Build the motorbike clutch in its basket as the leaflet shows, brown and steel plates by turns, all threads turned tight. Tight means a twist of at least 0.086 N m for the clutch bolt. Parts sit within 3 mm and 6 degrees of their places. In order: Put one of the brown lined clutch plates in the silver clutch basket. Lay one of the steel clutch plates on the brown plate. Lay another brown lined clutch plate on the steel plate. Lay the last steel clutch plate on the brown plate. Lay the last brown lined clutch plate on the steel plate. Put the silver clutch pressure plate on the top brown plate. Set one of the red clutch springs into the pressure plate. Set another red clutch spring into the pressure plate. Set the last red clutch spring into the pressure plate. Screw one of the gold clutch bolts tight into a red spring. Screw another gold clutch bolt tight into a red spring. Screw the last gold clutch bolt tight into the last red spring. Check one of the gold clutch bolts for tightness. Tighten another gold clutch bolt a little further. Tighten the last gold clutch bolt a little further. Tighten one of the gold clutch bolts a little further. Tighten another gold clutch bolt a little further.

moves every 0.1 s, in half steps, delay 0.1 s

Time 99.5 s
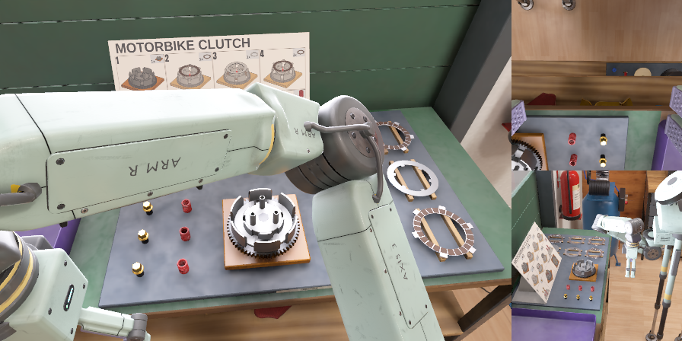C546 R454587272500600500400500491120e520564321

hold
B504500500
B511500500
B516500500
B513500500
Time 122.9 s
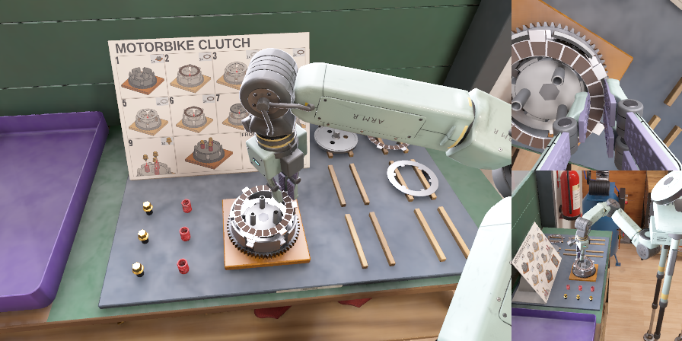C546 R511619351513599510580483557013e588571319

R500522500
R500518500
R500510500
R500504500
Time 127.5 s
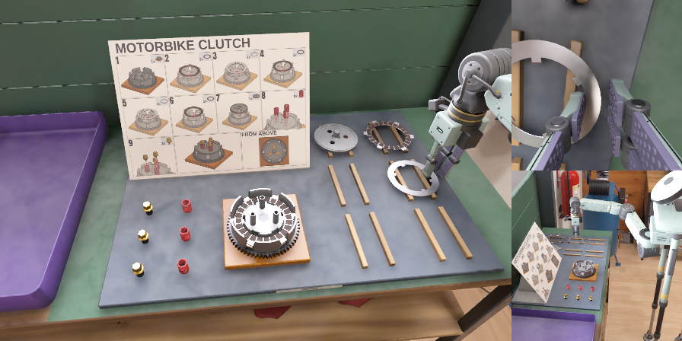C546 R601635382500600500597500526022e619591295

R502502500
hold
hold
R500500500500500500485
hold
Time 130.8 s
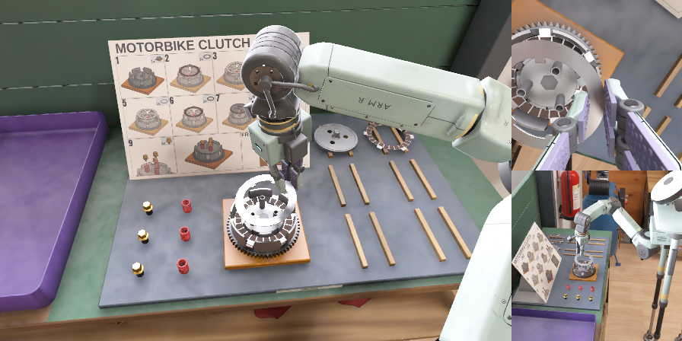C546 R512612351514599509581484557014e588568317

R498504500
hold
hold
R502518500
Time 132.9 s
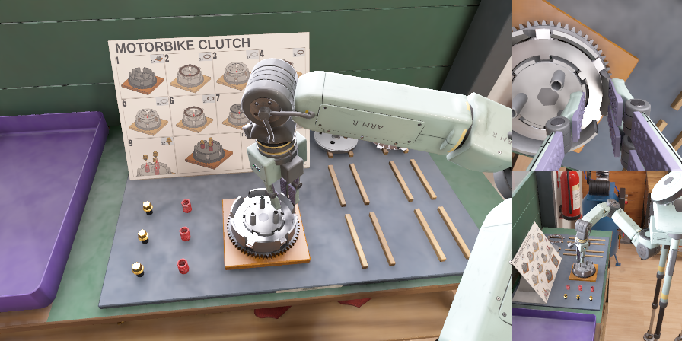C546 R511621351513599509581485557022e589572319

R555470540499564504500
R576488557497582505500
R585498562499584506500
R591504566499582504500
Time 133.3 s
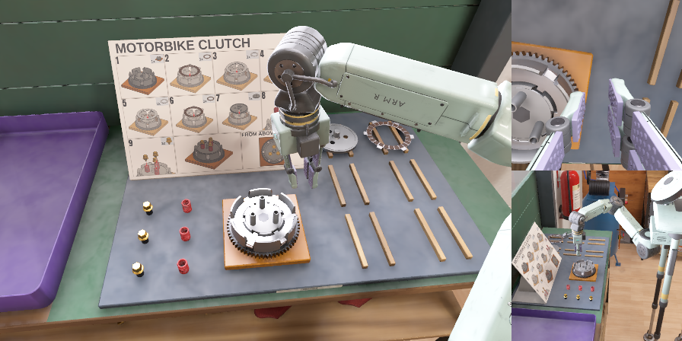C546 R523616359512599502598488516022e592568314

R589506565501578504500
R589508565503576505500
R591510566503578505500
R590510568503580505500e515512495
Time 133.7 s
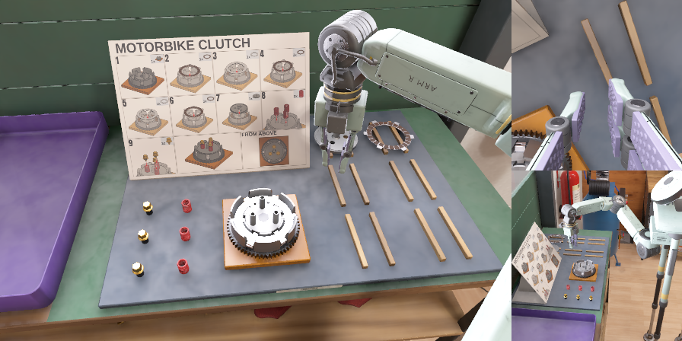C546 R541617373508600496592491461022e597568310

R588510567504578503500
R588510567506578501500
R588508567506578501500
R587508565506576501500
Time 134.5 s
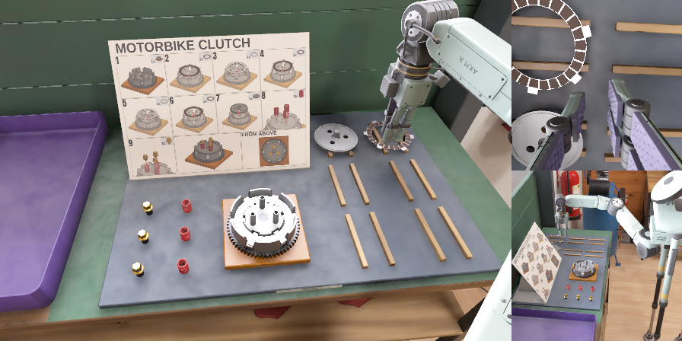C546 R577621399500600498508498400022e598573313

R531530527504530499500
R514520513502514498500
hold
hold
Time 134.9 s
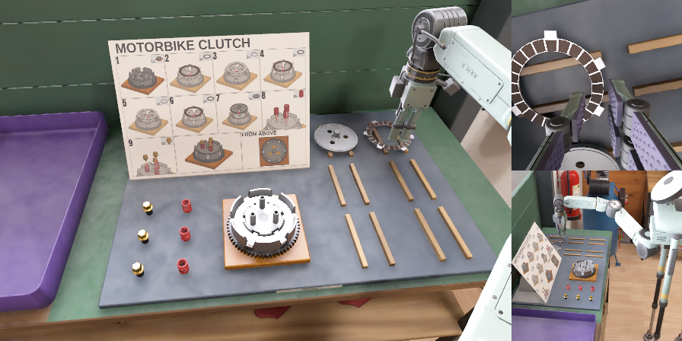C546 R584626404500600500488500401022e597577315

R498500500
R498502500
R498516500
R500528500
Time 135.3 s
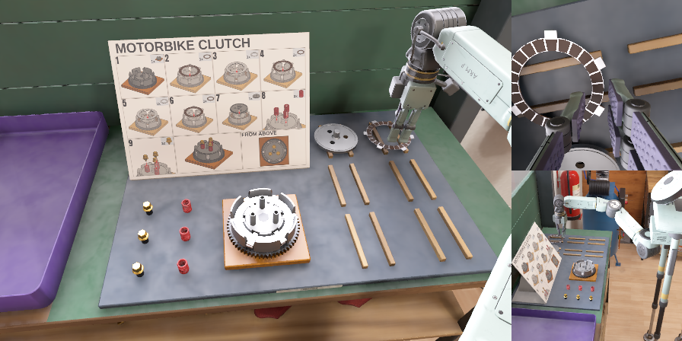C546 R583626404500600500489500401022e597576315

R500536500
R500534500
R500530500
R500522500
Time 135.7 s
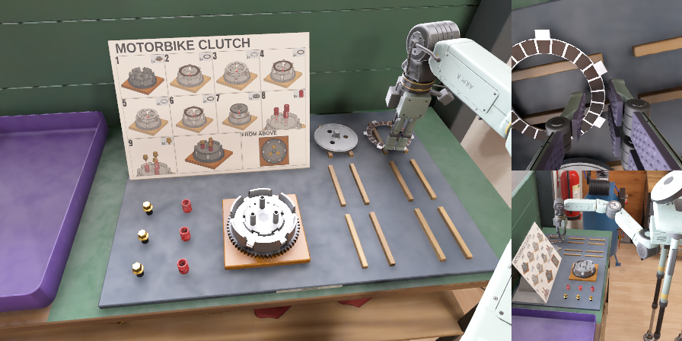C546 R583633404500600500489500401022e599579315

R500510500
hold
hold
R500500500500502500485
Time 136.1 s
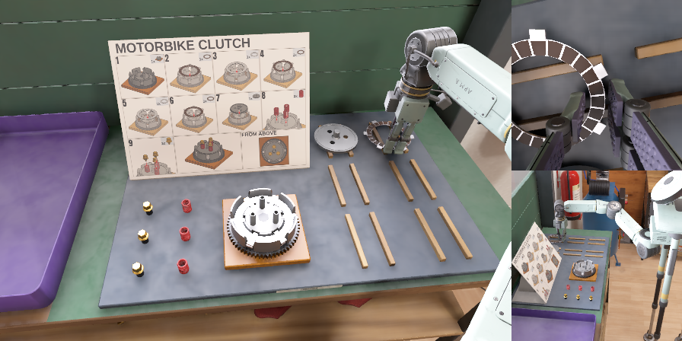C546 R583635404500600500489500401022e599580315

hold
hold
hold
hold
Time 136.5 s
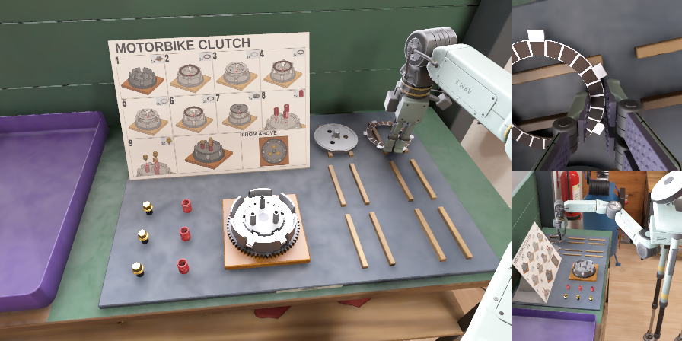C546 R583635404500600500488500401013e599580315

hold
R500486500500492500500
R498460498500480500500
R486436487498458500500
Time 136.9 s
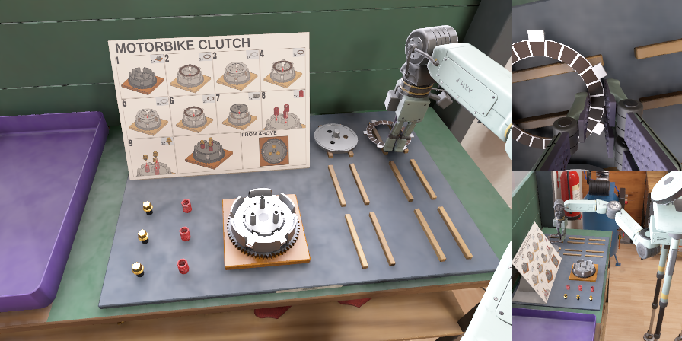C546 R583634404500600500492500400013e599580315

R468422469496432499500
R445428452496416499500
R431450437496418499500
R421470429494422499500
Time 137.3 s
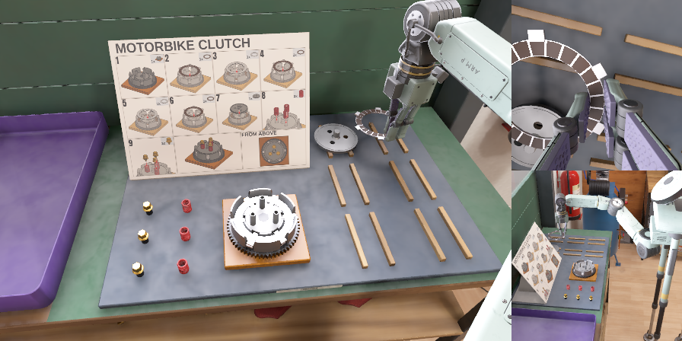C546 R575619397501600498539498408013e598574313

R417480428494426499500
R409482428496426497500
R406484430496426497500
R407484434496428497500
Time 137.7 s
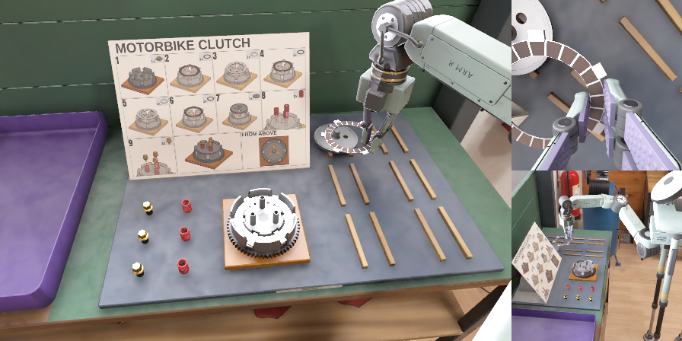C546 R558615382505600498580495440013e601569307

R405484435496426497500
R405484437496426497500
R407484438496428497500
R403484437498426498500e477504524
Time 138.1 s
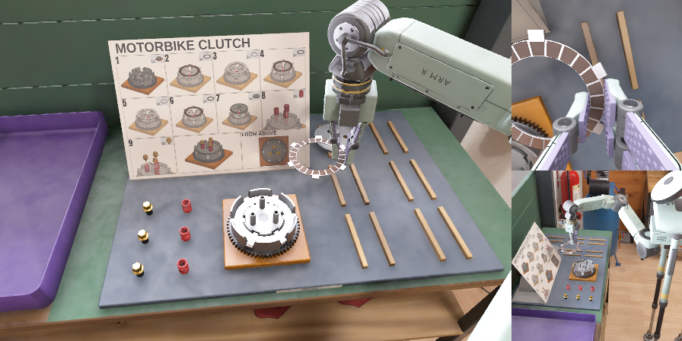C546 R539611369509600500599491489013e599566307

R406484440498428498500
R408490440498430498500
R415498446500436498500
R432512455500448498500
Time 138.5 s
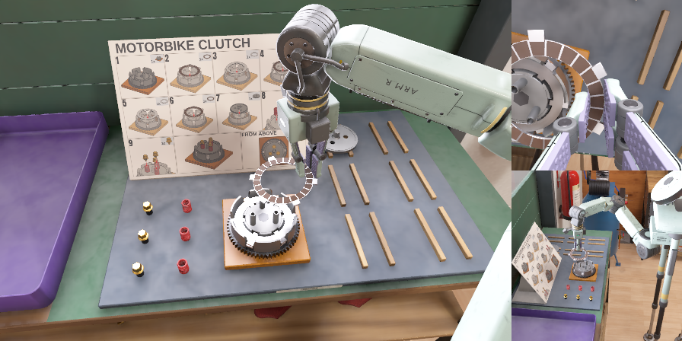C546 R520609356511599504592489538013e593566312

R455526470500466500500
R475528485500482502500
R491518494
R498504498500498500500
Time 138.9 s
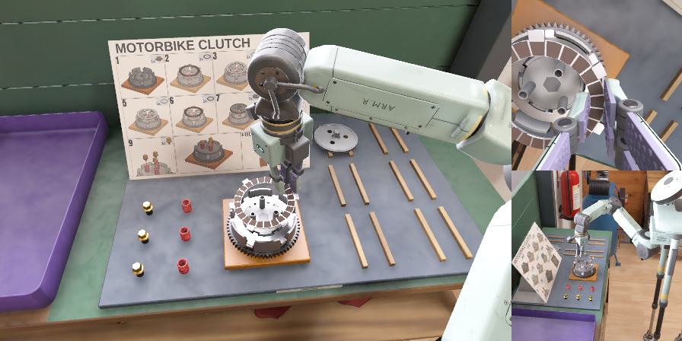C546 R511613351510599507581488557013e589568316

R500500500
hold
R500510502
R502526502500502500500
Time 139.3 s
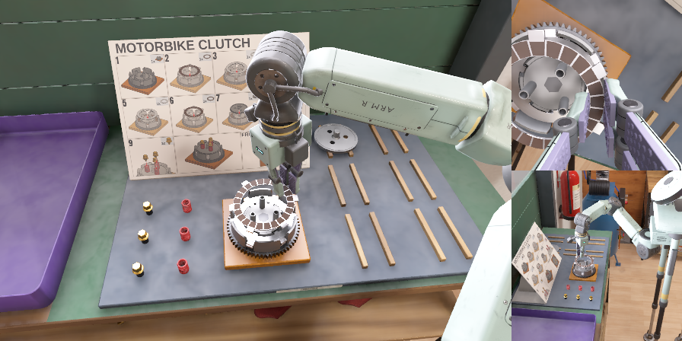C546 R511614351510599507581488558013e589568317

R502536500
R500532500
R500526500
R500526500
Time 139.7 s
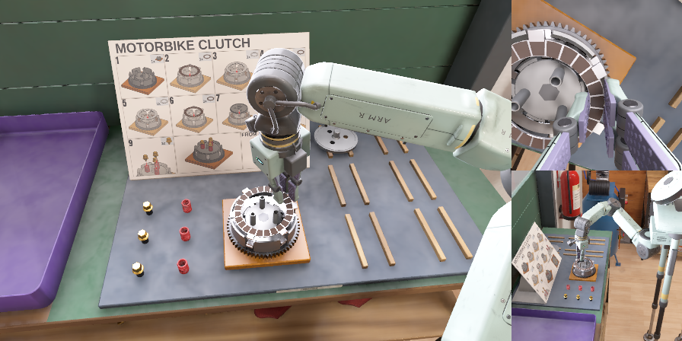C546 R511620351510599507581488557013e590570317

R500520500
hold
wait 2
R500500500500500500511
hold
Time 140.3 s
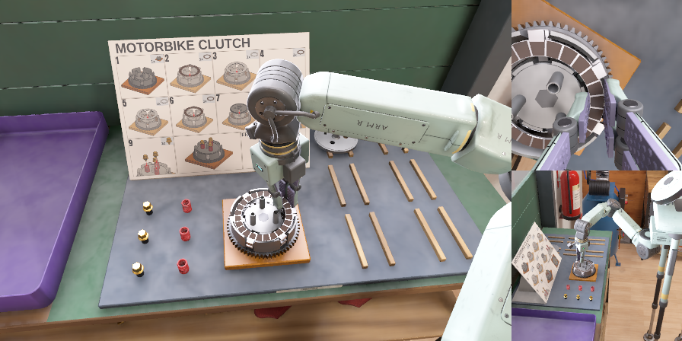C546 R511623351510599507581488557013e591572318

hold
hold
hold
hold
hold
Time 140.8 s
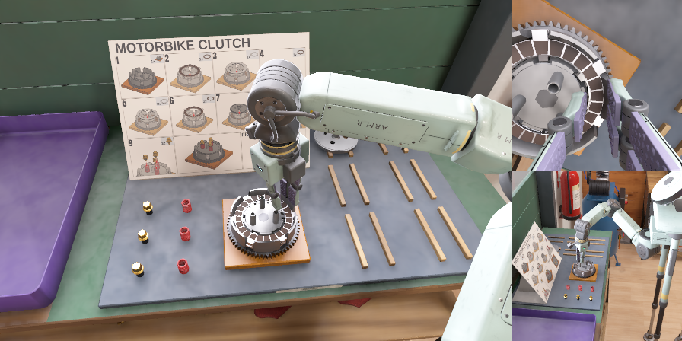C546 R511623351510599507581488557023e591572318

hold
R500488500
R502468500
R515458517500508502500
R535464548497518504500
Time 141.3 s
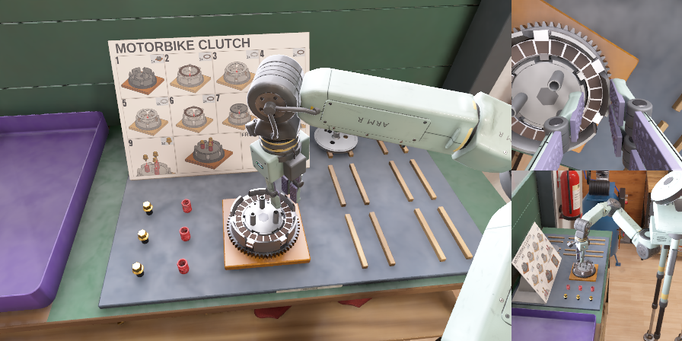C546 R512621351510599507581488557024e590571317

R556480577497526505500
R567494591497528505500
R567502591497528504500
R570506596499528504500
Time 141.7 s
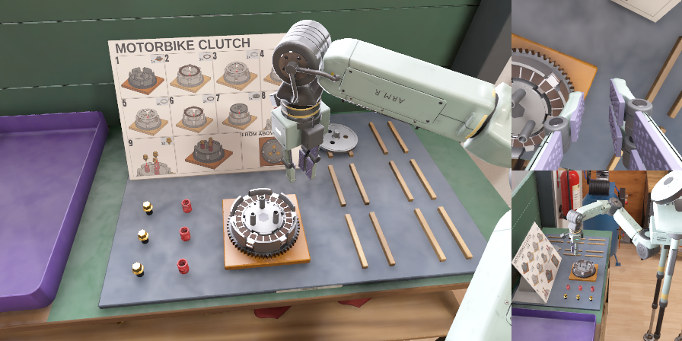C546 R521615364507600504589492544024e593571316

R570506598499526504500
R568508596501526504500
R564508597501526504500
R561508600501526504500
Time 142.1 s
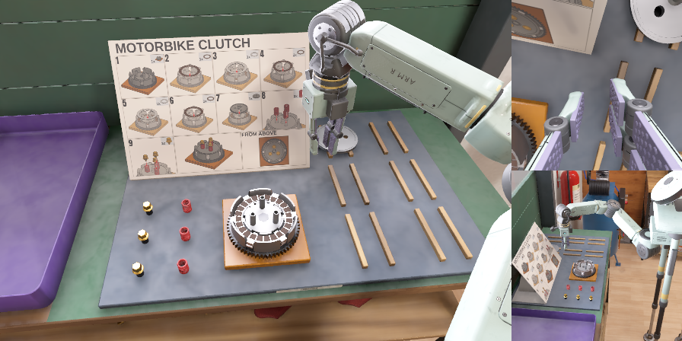C546 R535616384504600501596496526024e592575318

R553508601501526504500
R546512603501526504500
R533522586502520502500
R522534562502514500500
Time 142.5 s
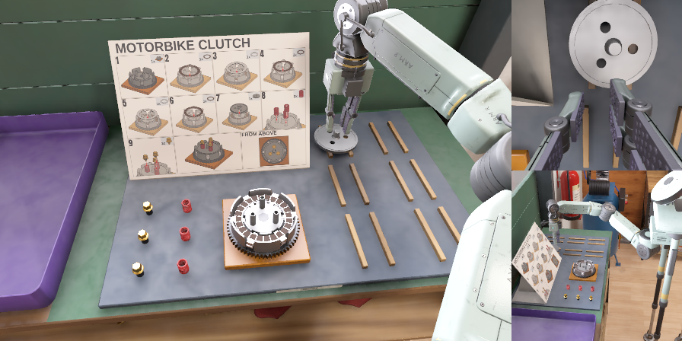C546 R547618404501600499600500508024e584579325

R510532533
R503516515
R499504504502500500500
R498500500
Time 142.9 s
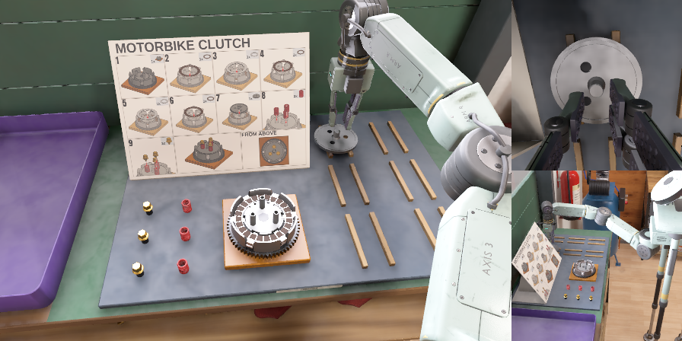C546 R550623413500600499600500502024e579583330

hold
R498510500500502500500
R500528502
R500540502500502500500
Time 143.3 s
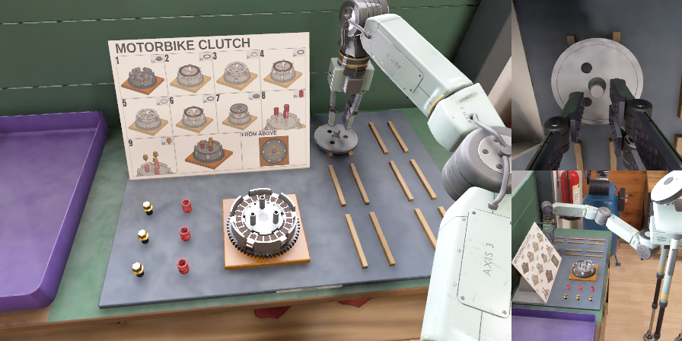C546 R550624412500600500600500501024e579583330

R500536500
R500522498
hold
hold
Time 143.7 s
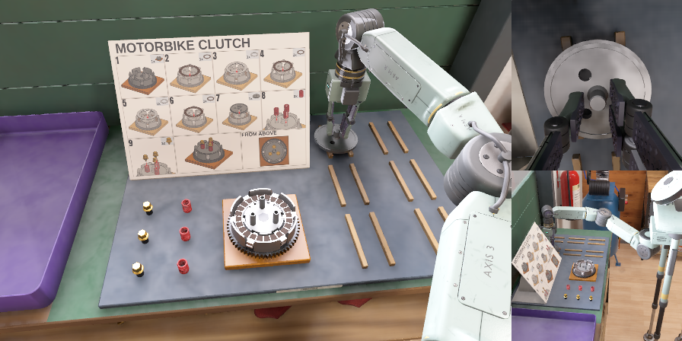C546 R550631412500600500600500500024e582586330

hold
R500500500500500500483
hold
hold
hold
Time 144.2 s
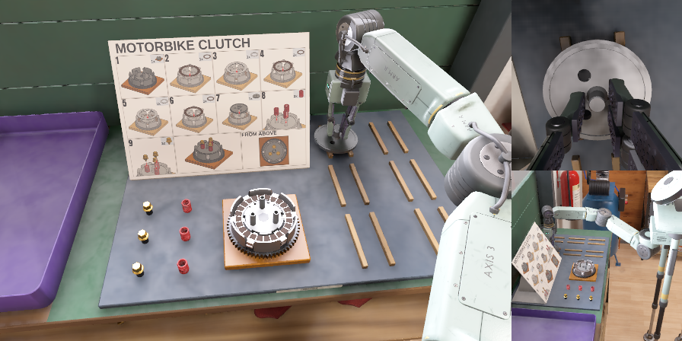C546 R550631413500600500600500500019e582586330

hold
hold
R500496500
R500476500500502500500
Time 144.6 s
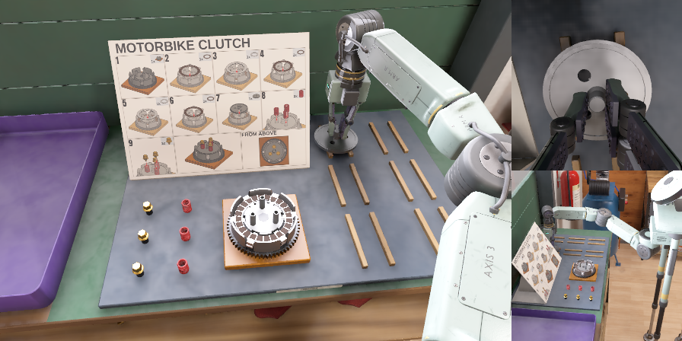C546 R550631413500600500600500500016e582586330

R500452492500506500500
R501434467500510500500
R504430440500514500500
R501448416500516500500
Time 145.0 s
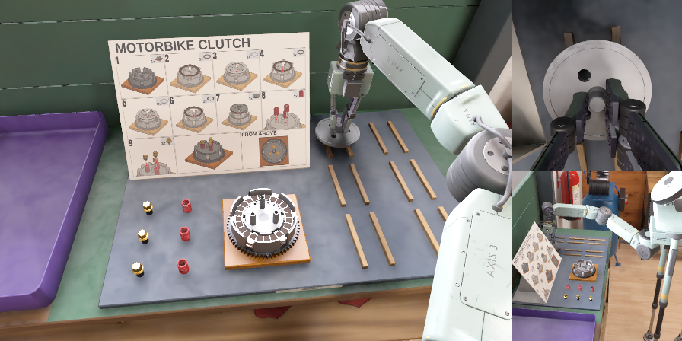C546 R550623410500600500600500496016e582582328

R492472402500516500500
R472486398498514500500
R454488405498514502500
R437488409498514502500e519484475
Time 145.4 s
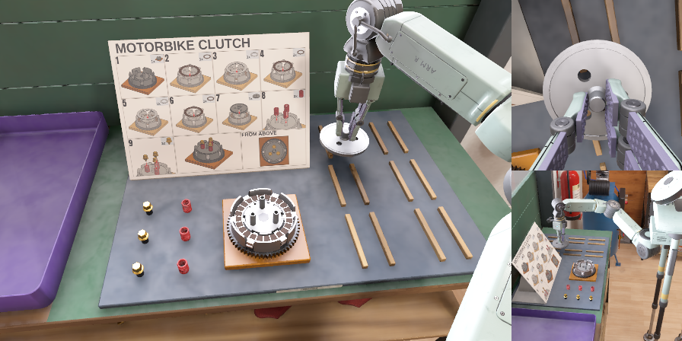C546 R548616392500600501599500486016e595575317

R429488418498514502500
R422488421498514500500
R422488425498514500500e492490500
R422490425500512502500e489504512
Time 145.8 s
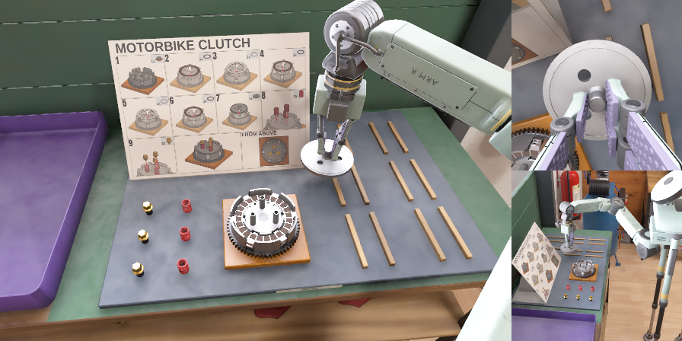C546 R534614374500600501597500476016e597571312

R420490424500512502500e485498511
R420490424498514502500e477486512
R420488424498514502500e473500523
R425492429498512502500e470504525
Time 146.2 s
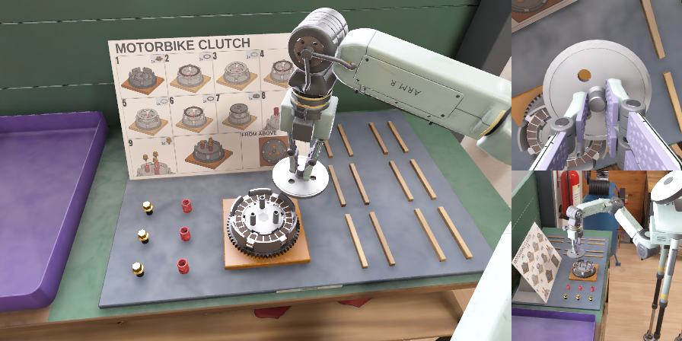C546 R518612359500600501594500467016e594570314

R431498437500510500500e469496520
R445504448500510500500e473502521
R463510464e483520525
R483510484498504502500e492522519
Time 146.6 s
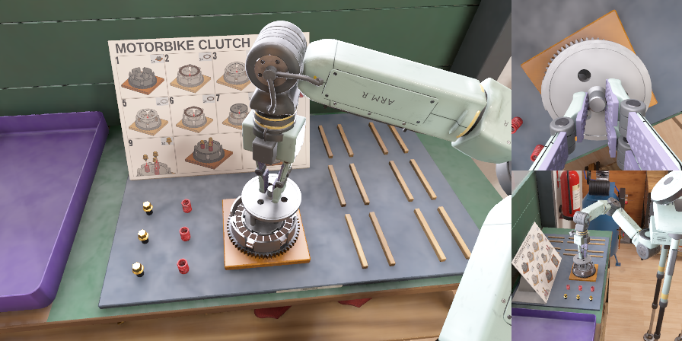C546 R504611346501600501591500459016e588570318

hold
R500498500500500500500
R500500500
hold
